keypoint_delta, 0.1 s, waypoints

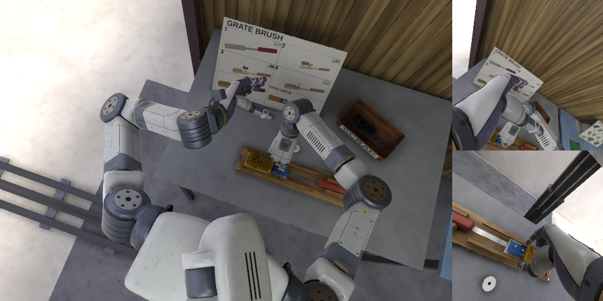R 209 1209 287, 6 100 -1, -39 1 -92, 27, tips 15 18 124, 16 75 126, 7 44 68, -10 40 60, -22 40 54. L 108 848 362, 94 35 3, 14 -27 -95, 96, tips 15 12 123, 21 -106 124, 4 -106 125, -13 -107 122, -28 -104 102. Base. Camera 1300, 1 97 26, 100 -1 0

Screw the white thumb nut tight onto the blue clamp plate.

R553503551501501500476500504t500499500i500500500m500500505r500500504l501498503 L501500501499501499499501499 B500501500
